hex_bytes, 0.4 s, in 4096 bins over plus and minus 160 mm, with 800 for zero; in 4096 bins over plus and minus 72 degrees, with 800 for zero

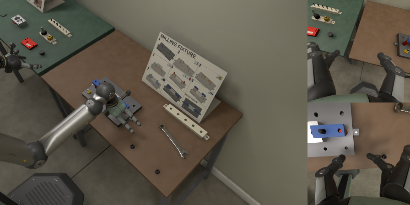R -156 1058 692, 16 98 12, 74 -3 -67, 54, tips 0 -44 145, 23 102 129, 0 28 147, -23 103 129. L -640 984 983, 43 64 64, 84 -1 -55, 97, tips 0 58 145, 23 -99 133, 0 -56 147, -23 -102 129. Base. Camera 1158, 0 81 59, 100 0 0

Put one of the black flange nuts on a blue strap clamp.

625C029068037687F9BC58008908018008008008008008018008008008028028088008008003BE800800800800800800800800800800800800800800800
